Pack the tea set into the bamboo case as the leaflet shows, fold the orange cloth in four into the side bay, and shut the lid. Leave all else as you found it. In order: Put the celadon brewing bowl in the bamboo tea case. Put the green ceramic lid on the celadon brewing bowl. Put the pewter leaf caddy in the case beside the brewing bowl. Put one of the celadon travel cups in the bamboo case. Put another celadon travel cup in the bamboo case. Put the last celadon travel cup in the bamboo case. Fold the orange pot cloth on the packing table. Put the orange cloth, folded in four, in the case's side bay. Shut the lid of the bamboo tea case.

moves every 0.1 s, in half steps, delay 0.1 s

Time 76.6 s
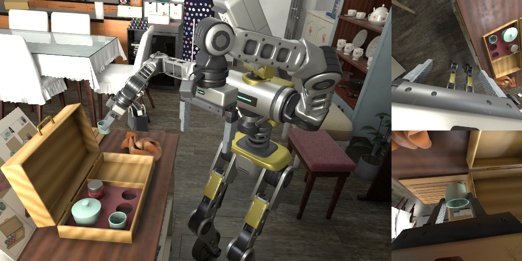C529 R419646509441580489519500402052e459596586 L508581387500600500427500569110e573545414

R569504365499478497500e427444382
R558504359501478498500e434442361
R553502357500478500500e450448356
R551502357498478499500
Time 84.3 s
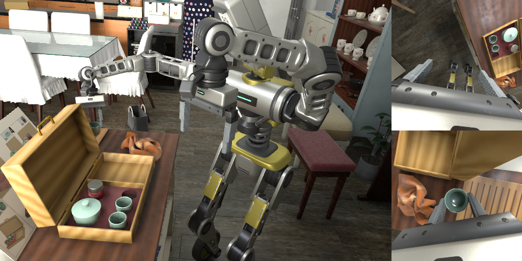C529 R405650518515590460407499463051e456595581 L508581387500600500427500569110e573545414

R616496422501488498500
R598496399501490498500
R580498383499490497500
R564498374498490499500e449474423 Le498500499
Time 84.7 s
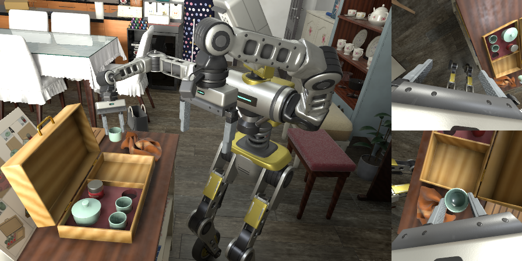C529 R430648502518590461410500456051e458595584 L508581387500600500427500569110e573545414

R553498368500490500500
R548496366500490500500
R548500366500490500500
R545500367498490499500
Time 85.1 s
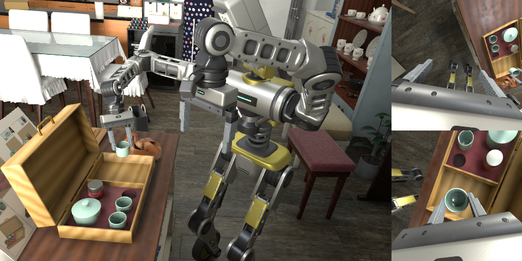C529 R442648475522590463414500449051e447590565 L508581387500600500427500569110e573545414

R543500367498492499500e481484370
R534514395498494499500e492490394
R521530435500496500500e498504428
R507530471
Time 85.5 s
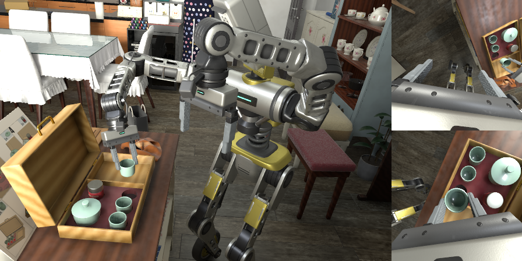C529 R451649448524590464417500444051e443587539 L508581387500600500427500569110e573545414

R502514488
hold
hold
R499522502
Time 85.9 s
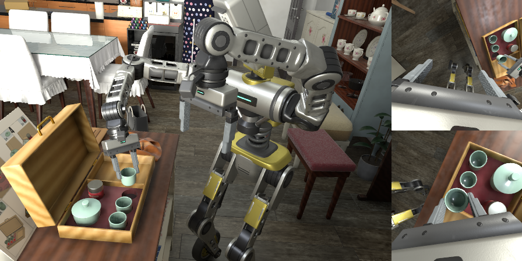C529 R452653444525590465417500444051e443588534 L508581387500600500427500569110e573545414

R499544502
R500554500497498501500
R498546499
R500536500500500500500
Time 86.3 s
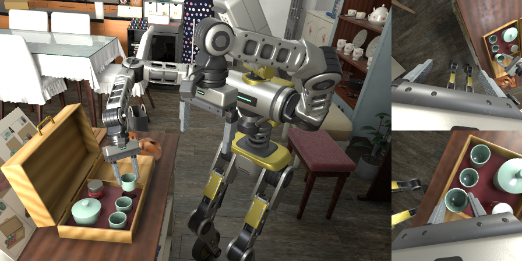C529 R452660444524590464418500443051e442591534 L508581387500600500427500569110e573545414

R500528500
R500524500
R500522500
R500522500
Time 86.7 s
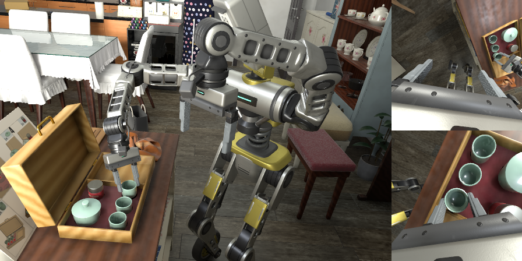C529 R452668444525590464418500443051e442595532 L508581387500600500427500569110e573545414

R500522500500500500510
R500514500
hold
hold
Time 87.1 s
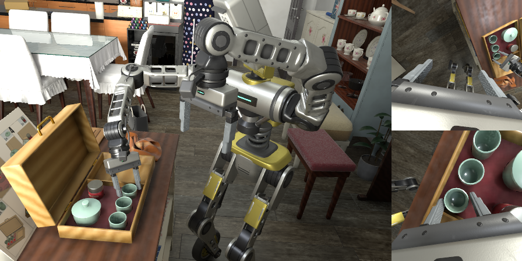C529 R452671444525590464418500443061e442597532 L508581387500600500427500569110e573545414

R500492500
R500460500
R499426502499498502500
R499406508498488506500
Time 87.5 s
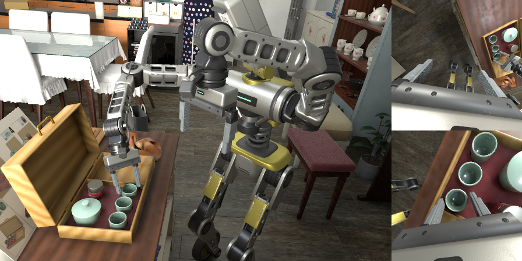C529 R452665444524590464418499443061e442595532 L508581387500600500427500569110e573545414

R498406518497474510500
R498432533494454517500
R496466545495436523500
R493486548493426527500
